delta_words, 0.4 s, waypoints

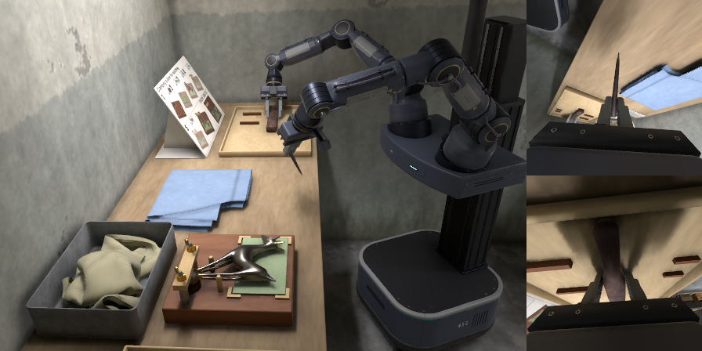R 12 709 1787, -5 83 -56, 100 0 -8, 41. L 49 567 1164, -29 82 49, -87 0 -50, 10. Base. Camera 731, -2 49 87, 100 5 0

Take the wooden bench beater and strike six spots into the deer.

R up 1 near 5 tipnear 1 close 10 L up 6 tipaway 0 close 10 B500500500
